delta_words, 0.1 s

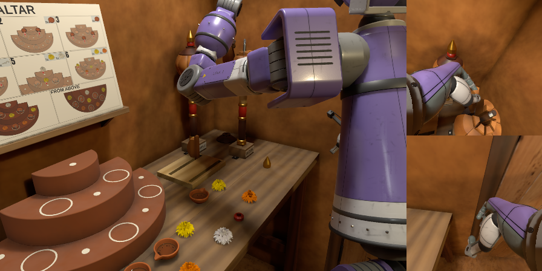R 509 494 1054, -26 91 31, 77 0 64, 30, tips 16 16 107, 16 78 108, 6 43 74, -10 40 66. L 101 108 1199, 51 66 55, 81 -18 -55, 1, tips 16 -36 124, 17 -59 125, 7 -45 63, -10 -43 55. Base. Camera 562, -1 37 93, 100 2 0

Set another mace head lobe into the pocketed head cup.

R right 0 open 1t499501500i500500500m500500500r500500500 L right 11 down 1 near 5 tipaway 0 close 1t502484495i502516494m500500501r500500500 B500500500
